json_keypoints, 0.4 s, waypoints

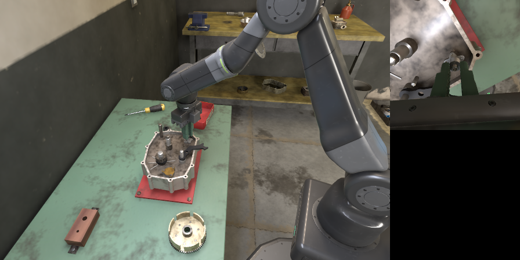R 590 -94 120, 0 0 -100, -22 -97 0, 14. Camera 278 477 676, 34 -69 -64, -90 -43 -1
{"arm": {"points": [589.4, -94.1, 240.1, 593.4, -77.4, 120.1, 585.8, -110.7, 120.1]}}

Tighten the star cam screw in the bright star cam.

{"arm": {"points": [589.9, -94.1, 240.0, 592.0, -84.3, 120.0, 587.6, -103.9, 120.0]}}
